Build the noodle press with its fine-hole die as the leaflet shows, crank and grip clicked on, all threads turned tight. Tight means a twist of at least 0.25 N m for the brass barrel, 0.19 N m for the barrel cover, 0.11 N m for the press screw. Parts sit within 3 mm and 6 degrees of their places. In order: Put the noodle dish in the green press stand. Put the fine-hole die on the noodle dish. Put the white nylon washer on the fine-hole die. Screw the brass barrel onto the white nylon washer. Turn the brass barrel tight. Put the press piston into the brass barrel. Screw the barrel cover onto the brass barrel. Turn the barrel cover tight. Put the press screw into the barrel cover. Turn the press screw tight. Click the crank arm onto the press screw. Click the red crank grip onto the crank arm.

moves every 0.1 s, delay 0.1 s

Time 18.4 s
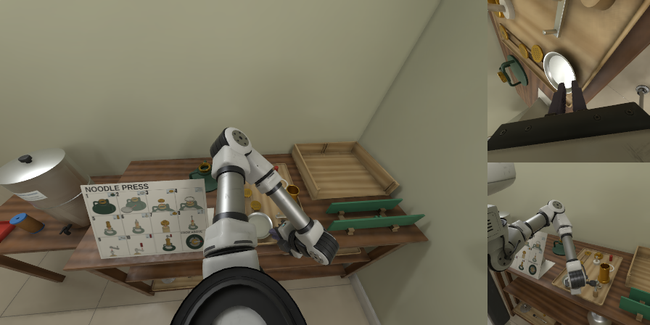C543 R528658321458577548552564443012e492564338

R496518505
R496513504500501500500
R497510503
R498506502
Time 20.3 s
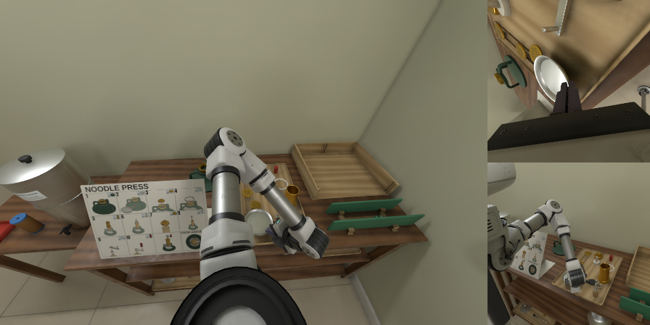C543 R523657327456578545554563444002e482558336

R472478539499487499500
R471486541500487499500
R470495543500486499500
R470502544500485500500
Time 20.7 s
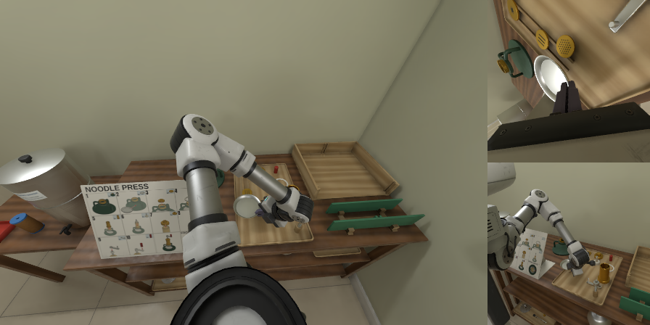C543 R512650343450579535564561454002e468550330

R470506544500485501500
R470509543500485501500
R470510543501485500500
R467511540501485500500
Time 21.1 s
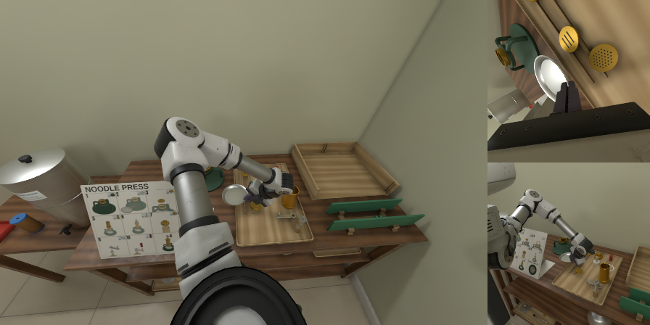C543 R501652359444579525572561466002e464552328

R465513536501485501500
R463515530501486502500
R463516525501487502500
R470513517501490502500
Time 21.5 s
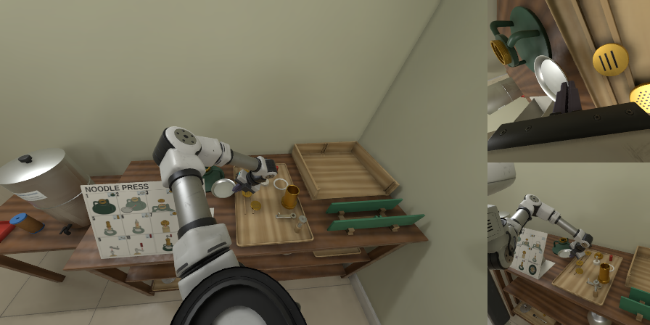C543 R485659375439578511577562485002e460560329

R480508510501493502500
R490504504
hold
hold
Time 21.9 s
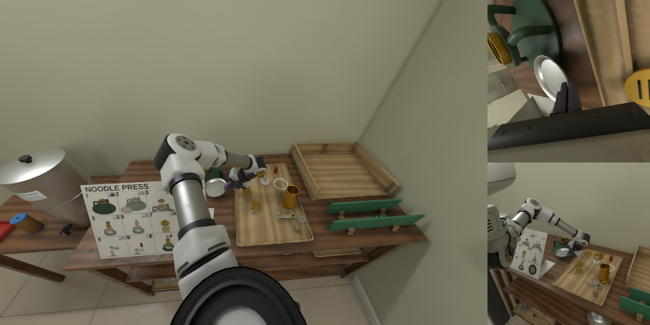C543 R477662378436577506577564492002e460563329

hold
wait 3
R490501506
R480502511501500501500
R473503515502500501500
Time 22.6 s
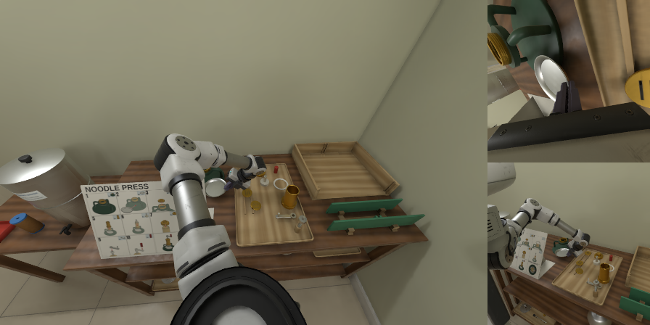C543 R476662379436577507576564492002e459563329

R474503516502502501500
R478503518501507501500
R484503518500511501500e490505495
R489502519500515501500e486509493
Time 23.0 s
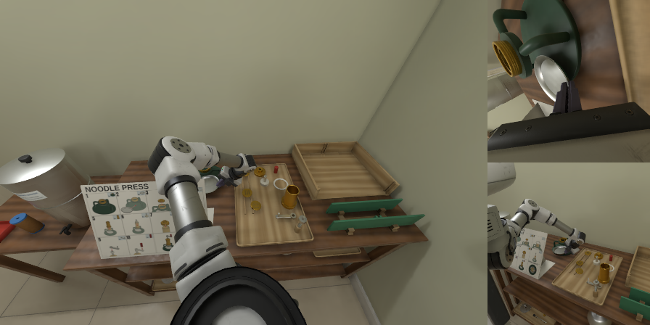C543 R466663386436576510575565490002e456563327

R491502519500516500500
R491502519500517500500
R492502517500515500500
R494501512501512500500e493501496
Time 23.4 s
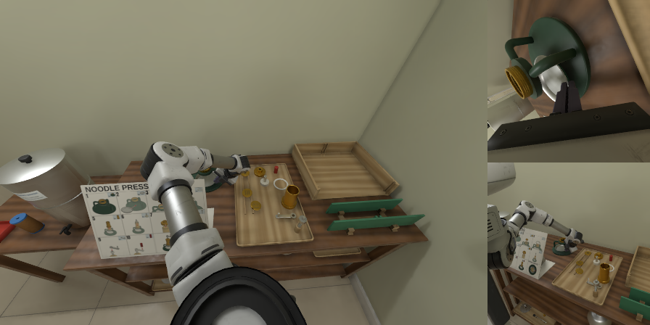C543 R462665394439576524571565474002e452565325

R497500508501508500500e492503495
R499500504e495504497
Re498503499
hold
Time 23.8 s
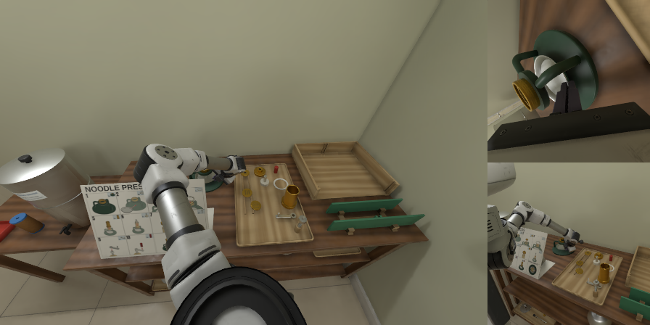C543 R460665397443576532568565466002e449566323

hold
hold
R500500500
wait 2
R500502500
R500505500500500501500
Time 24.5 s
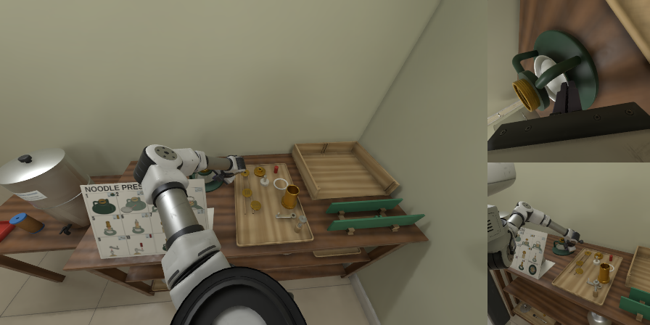C543 R460665397443576532568565466002e449566323

R500506500
R500504500
R500502500
R500502501500500499511
hold
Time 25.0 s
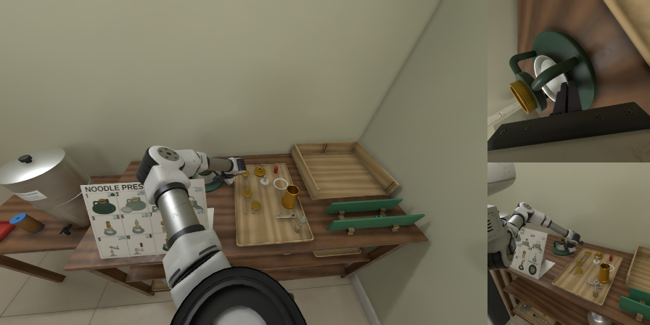C543 R460666398442575532567566466002e450568324

hold
hold
R500502500
hold
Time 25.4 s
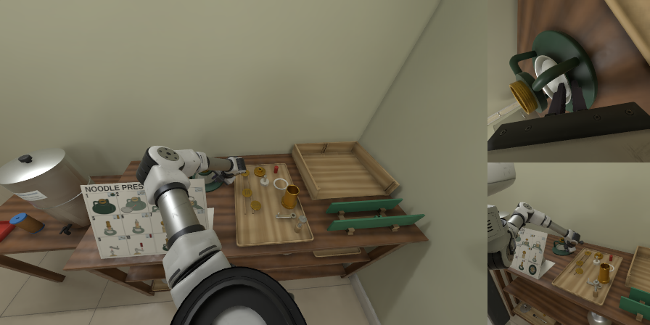C543 R460666398442575531567566466012e450568324

hold
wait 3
R509493495500501499500
R520483489500501497540
R532474481502502491540
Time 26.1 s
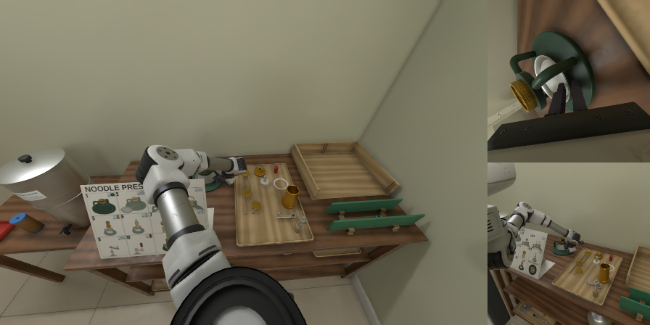C543 R463665396443576532568565465013e449567323

R539475475502504485540
R543481470503505482540
R545488467503505482535
R546496465503505482500
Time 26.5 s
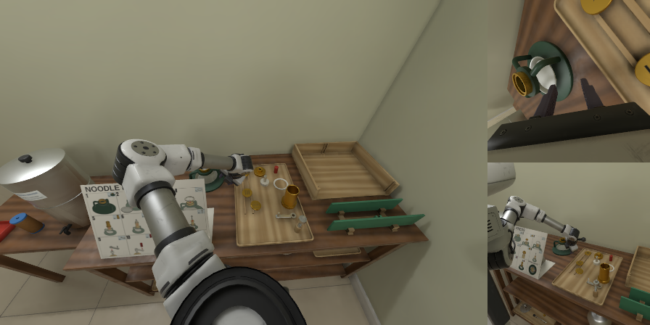C543 R479655386461584538578552464052e443558317

R546500463503505482500
R545503462503505482500
R545503462503505482500
R544503463503505483500
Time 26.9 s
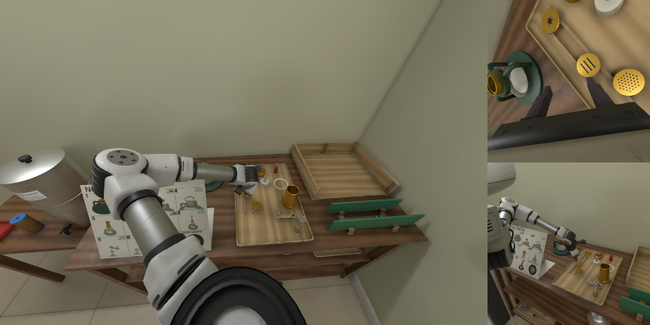C543 R500655369489589544586531460066e434561309

R541502465503505484500
R532501474502503488500
R521502483501502492500
R511502492501501496500e498505499
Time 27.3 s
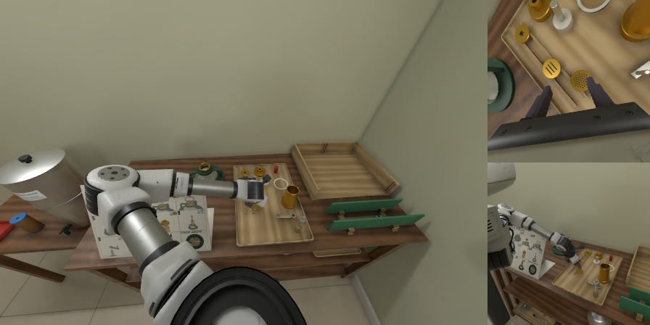C543 R513655358506588547588517456066e430568306

R504501497
hold
hold
hold
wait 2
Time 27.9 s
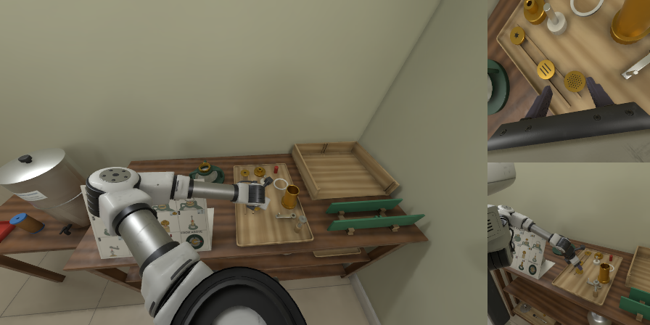C543 R514656357508587548588516456066e430569306

R503512503
R505522506
R506525507499500500500
R504519506
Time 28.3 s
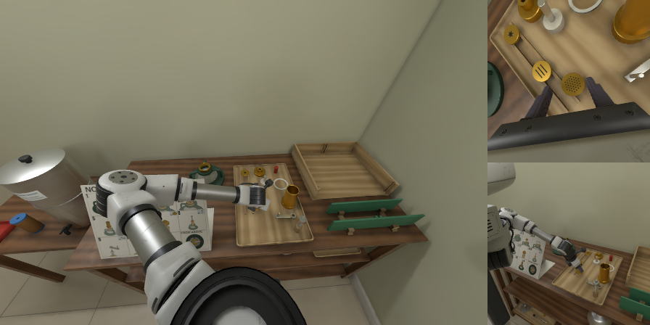C543 R515661359508587548588516456066e432573308

R503514504
R502511503
R501507502
hold
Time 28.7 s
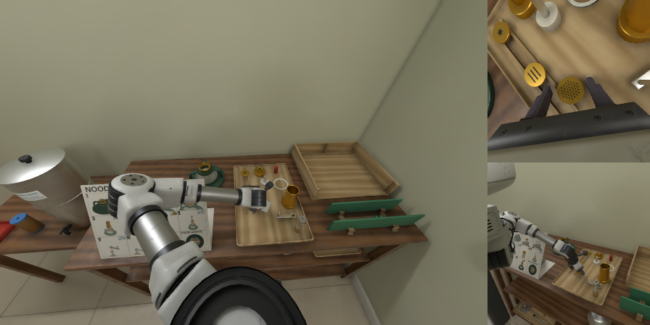C543 R517667360508588547588516456066e434578310

hold
R500500500500500500460
R500500500500500500460
R500500500500500500460
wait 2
R500500500500500500460
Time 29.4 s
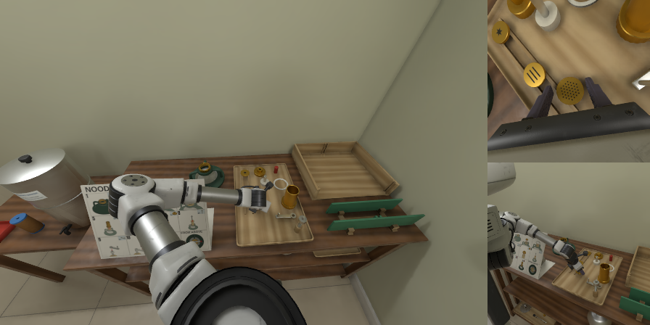C543 R517667360508588547588516456055e434578310

R500500500500500500490
R500500500500500500490
R500500500500500500490
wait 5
R499486500500499500500e499486500
R495471502499497500500
R481463509498488499500
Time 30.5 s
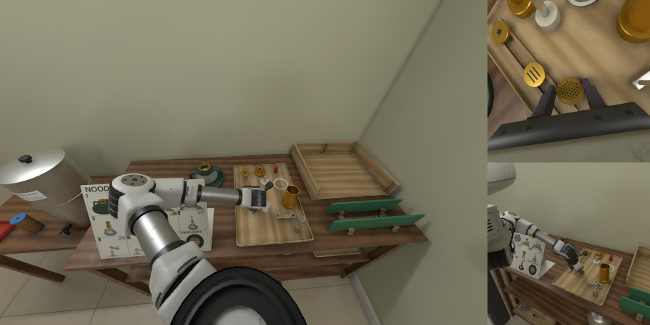C543 R517666360508588547589516457051e434577310

R466465516496477498500
R457470522496470497500
R454474525496468497500
R452480528498468498500
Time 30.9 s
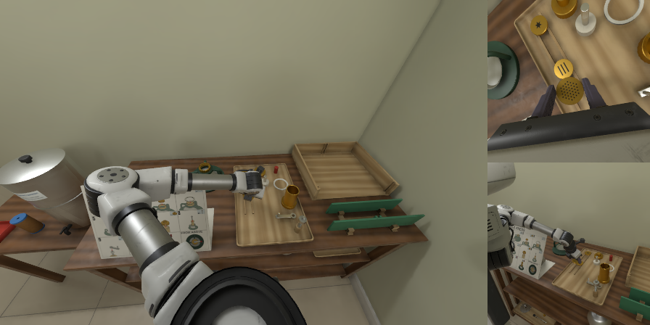C543 R503651367495590543599511487051e429567304

R452484530499468499500e498494497
R451488531501468499500e502495501
R451488532502468500500
R451489532503468500500
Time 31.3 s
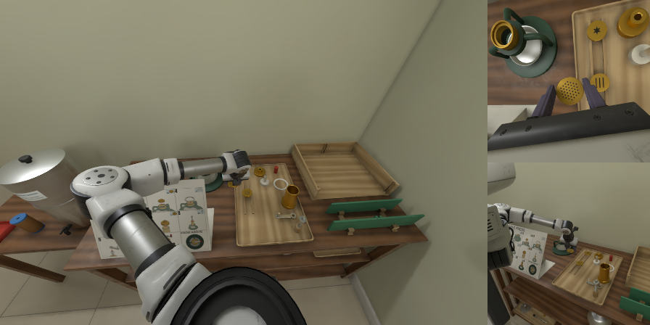C543 R483644380479591536594509532051e429565304

R452489532504468501500
R452489532506468502500
R452489532507469503500
R454493532508469503500
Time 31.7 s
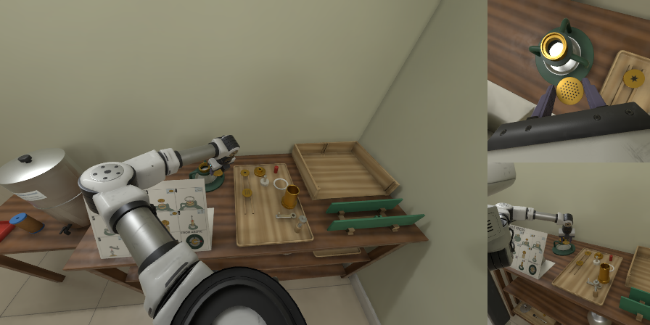C543 R465640391465589529574507567051e431565307

R458499530508471503500
R470505524507477503500
R482507516505485503500
R493506508503493502500
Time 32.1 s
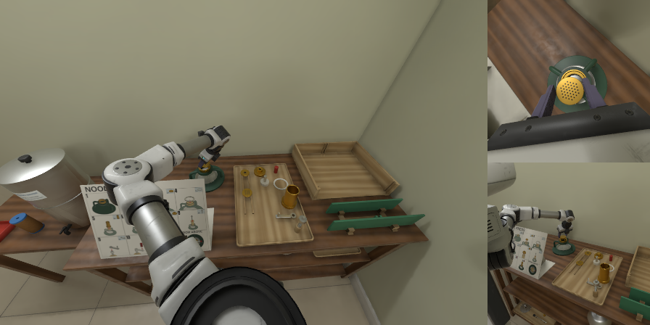C543 R447640404451585520539501592051e438569314

hold
hold
hold
R500500500
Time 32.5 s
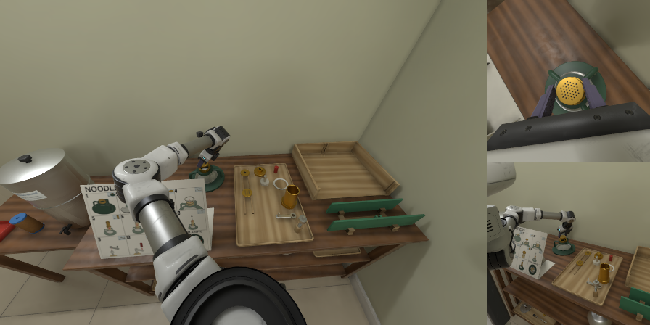C543 R446641405449584519536500593051e439570315

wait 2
R501507501
R501514502
R501515502
R500510501
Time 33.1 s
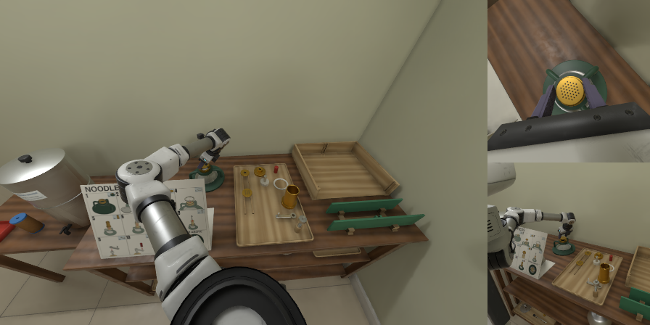C543 R446645405449584519536500593051e439572316

hold
R500501499
hold
hold
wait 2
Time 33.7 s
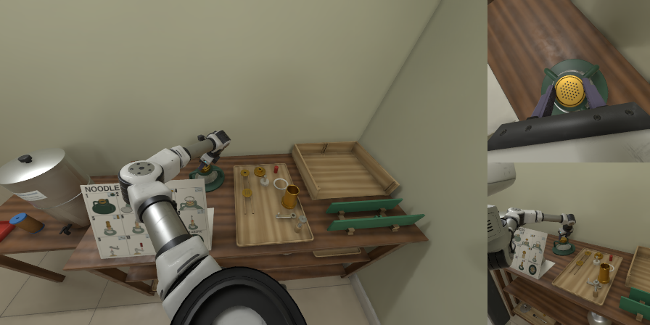C543 R446646406449584519536500593051e439573316

R500501500500500500514
hold
hold
hold
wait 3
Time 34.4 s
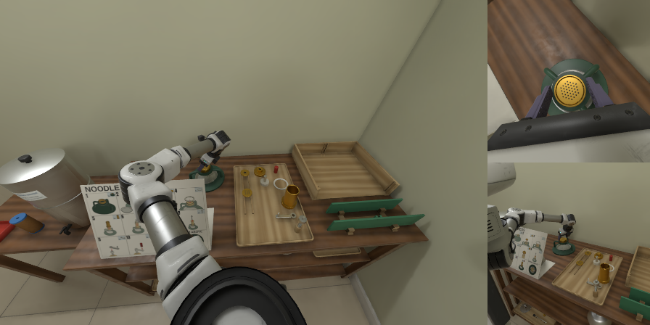C543 R446646405449584519536500593065e440573316

hold
R503488500
R509478499499501499528
R527482496499505498500
R544496493498508498500
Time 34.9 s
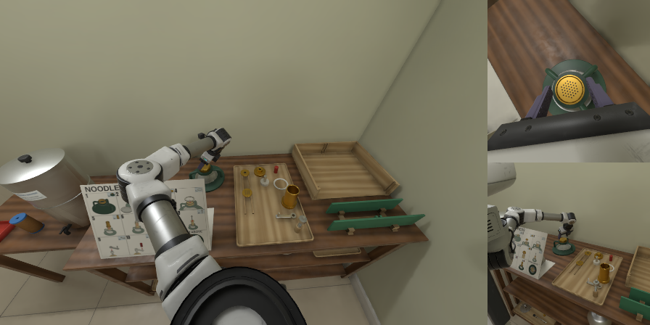C543 R449641405450584520537500593065e440570316

R554505492497510498500
R555506492497510497500
R556506491498509497500
R556505491498509498500
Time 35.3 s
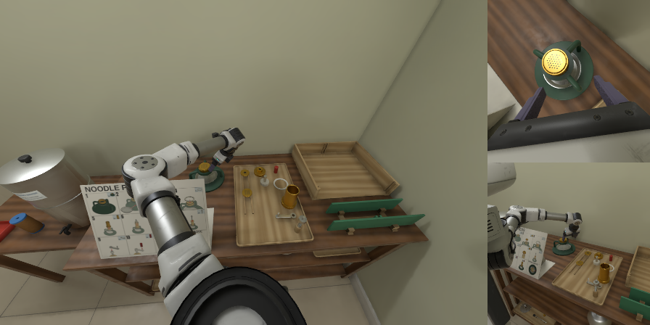C543 R470642402456587523549502587093e444570320

R556506491498509498500
R556506491498508498500
R555506491499508498500
R556506491499509498500
